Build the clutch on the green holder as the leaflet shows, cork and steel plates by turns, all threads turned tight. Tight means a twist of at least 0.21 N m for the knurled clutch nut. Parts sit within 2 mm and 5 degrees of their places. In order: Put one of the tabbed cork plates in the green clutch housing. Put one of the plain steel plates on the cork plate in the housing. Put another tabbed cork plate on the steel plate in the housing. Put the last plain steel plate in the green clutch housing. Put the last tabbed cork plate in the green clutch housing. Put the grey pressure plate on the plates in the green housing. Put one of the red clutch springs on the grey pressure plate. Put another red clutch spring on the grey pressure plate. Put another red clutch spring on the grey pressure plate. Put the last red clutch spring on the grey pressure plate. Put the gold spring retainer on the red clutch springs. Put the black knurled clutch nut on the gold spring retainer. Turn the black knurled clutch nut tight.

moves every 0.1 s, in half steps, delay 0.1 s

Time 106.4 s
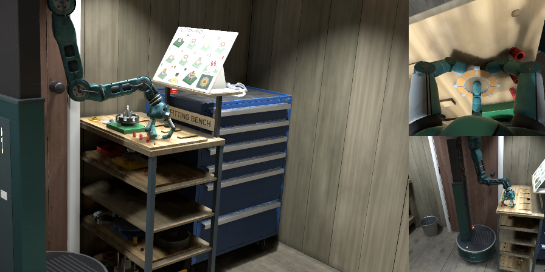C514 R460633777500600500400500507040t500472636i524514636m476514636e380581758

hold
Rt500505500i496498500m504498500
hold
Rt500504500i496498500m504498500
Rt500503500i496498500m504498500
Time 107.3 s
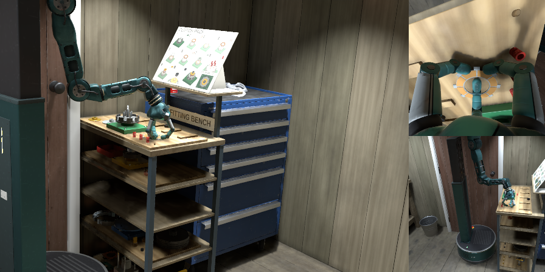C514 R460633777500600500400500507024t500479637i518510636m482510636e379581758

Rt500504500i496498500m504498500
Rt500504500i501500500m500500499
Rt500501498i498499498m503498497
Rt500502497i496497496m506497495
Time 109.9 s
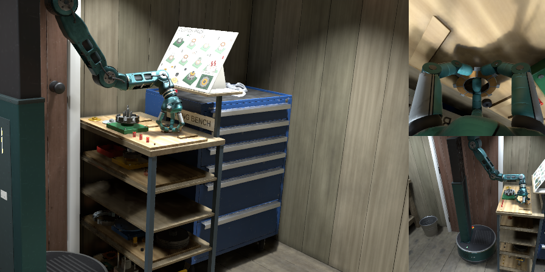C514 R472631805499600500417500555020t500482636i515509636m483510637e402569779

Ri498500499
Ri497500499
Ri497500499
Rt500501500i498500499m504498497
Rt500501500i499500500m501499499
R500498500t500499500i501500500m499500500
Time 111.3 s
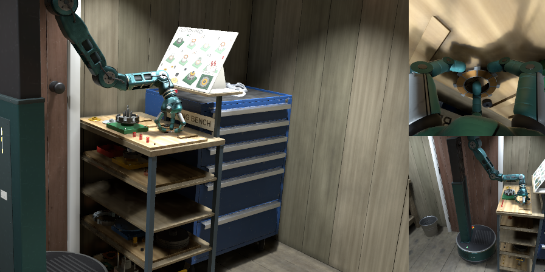C514 R472631805500600500417500556046t500468637i527516637m473516637e402569778

hold
R500496500
R498482501
R498466501
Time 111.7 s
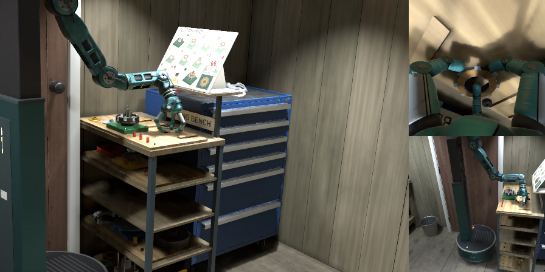C514 R472630805500600500417500556050t500466638i529517638m471517637e402569778

R500464500
R500470500
R500482500
R500492500
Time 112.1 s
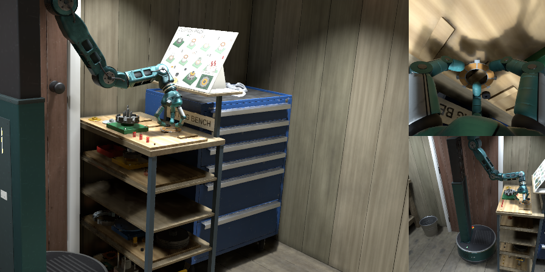C514 R472624806500600500417500556050t500466638i529517638m471517637e402569778

hold
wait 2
Rt500498502i502501502m498501502
Rt500488509i511507510m489506510
Rt500473515i527516516m473516516
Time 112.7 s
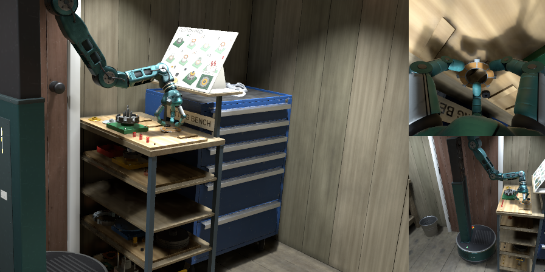C514 R472623805500600500417500556053t500465639i530517639m470517639e402569778

Rt500458512i537522512m463521512
Ri532518504m468518504
Rt500481500
Rt500490499
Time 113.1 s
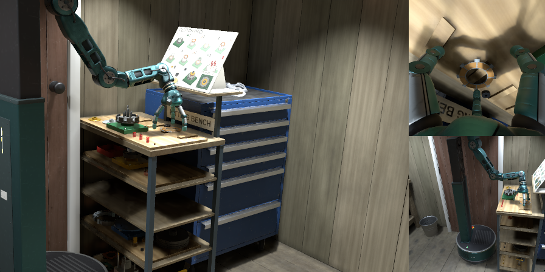C514 R472623806500600500417500556141t500423654i569540654m431540653e402569778

hold
hold
hold
R499500514500488500500t500511500i496497500m505497500
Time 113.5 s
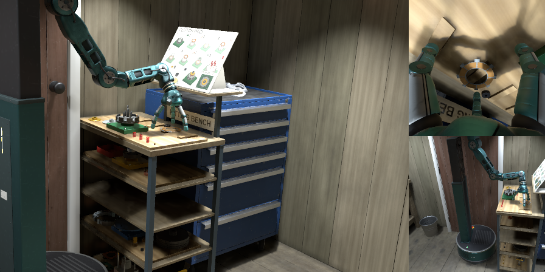C514 R472623805500600500417500556148t500415653i573542653m427542653e402569778

R499502530500476500500t500512500i491495500m510494500
R499502538500470500500t500510500i491495500m510494500
R499502535500472500500t500507499i491495499m509495499
R500502527500478500500t500505499i491495499m510495499
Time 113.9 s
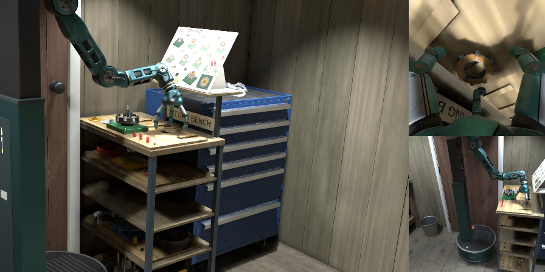C514 R472623811500600500409500542128t500428653i563537653m438536653e402569780

R499502520500484500500t500505500i491495500m504498500
R499500511t500506500i496498500m505497500
R501500504500496500500m502499500
Rt500499500i495497500m507496500
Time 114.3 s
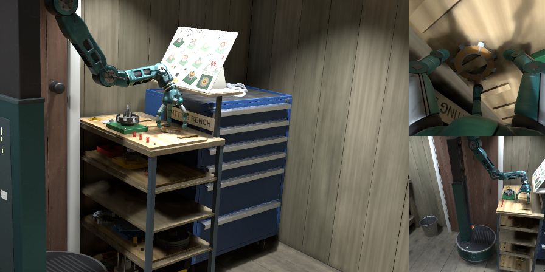C514 R471624815500600500406500533111t500436653i555532653m445532652e402569781

Rt500498500i498499500m502499500
Rt500503500
Rt500505500i496498500m503498500
R500502500t500503500i501500500m499501500
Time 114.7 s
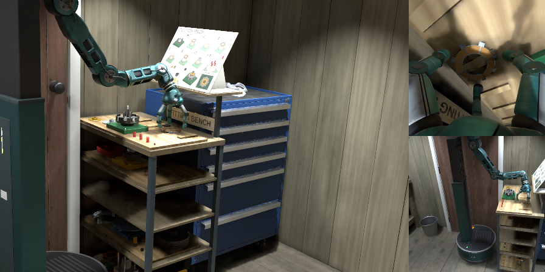C514 R471624815500600500405500532105t500437653i552530653m448530652e402568781

R500514500500502500500t500501500
R500524500502504499500i502501500
R501528502
R501524502500502500500
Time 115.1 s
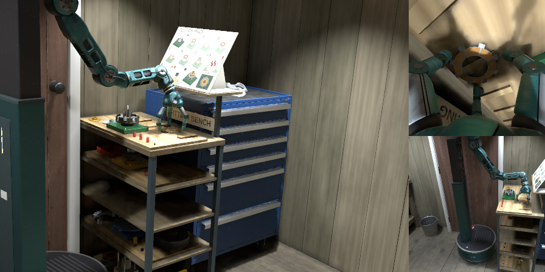C514 R472627815500600500406500534105t500439653i552530653m448530652e402568781

R501514502
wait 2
Rt500504500i498499500m503498500
Rt500506500i496498500m505497500
Ri496497500
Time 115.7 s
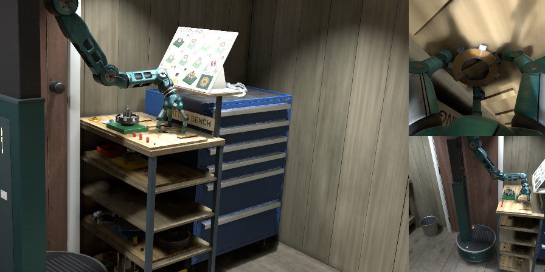C514 R472630815500600500406500534104t500440653i553530652m448530652e402568782

R500500500i495497500m505497500
Ri495497500m505497500
R500500500t500501500i495497500m505497500
Rt500497500i499500500m500500501
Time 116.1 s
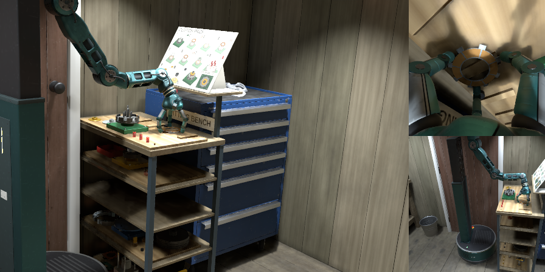C514 R472630815500600500406500534094t500444653i549528652m453527652e402568782

Rt500505500i490494500m510494500
Rt500514499i480488498m520488497
Rt500521497i472484494m528484493
hold
Rm526485494
R500498500
R489480499500496500500
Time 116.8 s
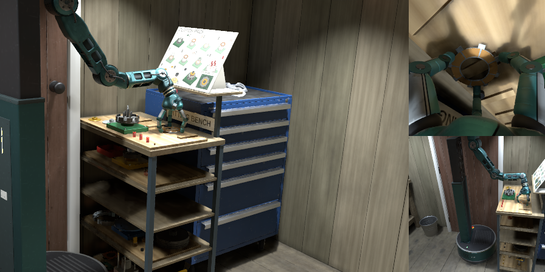C514 R472630815500600500406500534090t500446652i547527652m455526652e402568782

R475460498500488500500
R451444495499476498500
R427436492500466500500
R411432490500460500500
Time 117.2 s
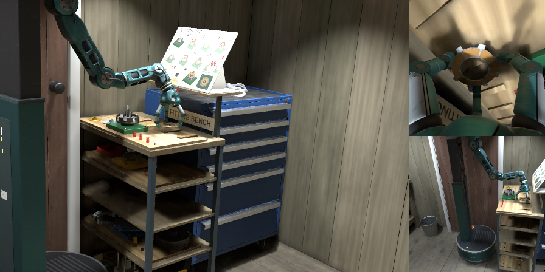C514 R467623815500600500404500526090t500446652i547527652m455526652e397572779

R409428489500458500500
R407430491498456501500
R407432491500456503500
R403446492500454503500
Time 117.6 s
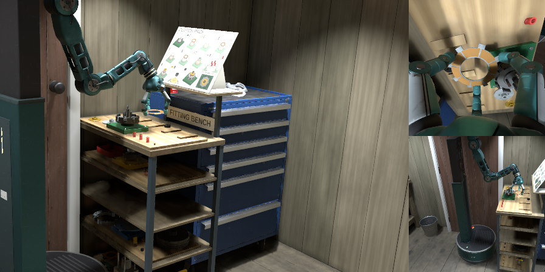C514 R448608813501600500400501497090t500446652i547527652m455526652e385578772

R401464490500452503500
R410492491498456501500
R424516492498464501500
R451534495500478503500
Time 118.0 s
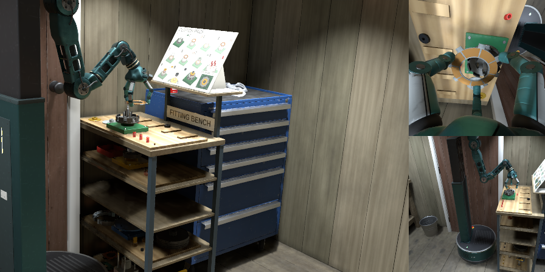C514 R429600811501600500406501466090t500446652i547527652m455526652e375581765

R477538498500490503500
R494528500
R500514500
hold
